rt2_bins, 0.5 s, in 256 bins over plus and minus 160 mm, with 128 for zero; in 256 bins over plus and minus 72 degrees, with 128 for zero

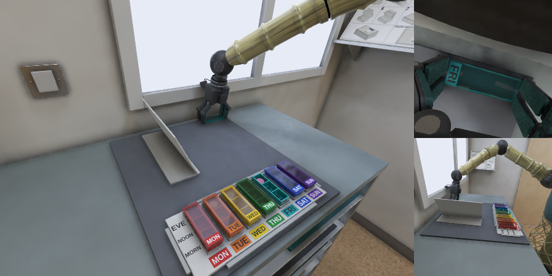R 904 -386 22, 15 -5 -99, -31 -95 0, 101. Base. Camera 447 229 398, 52 -67 -53, -77 -64 4

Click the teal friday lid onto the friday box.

0 102 144 149 128 128 142 48 128 128 128
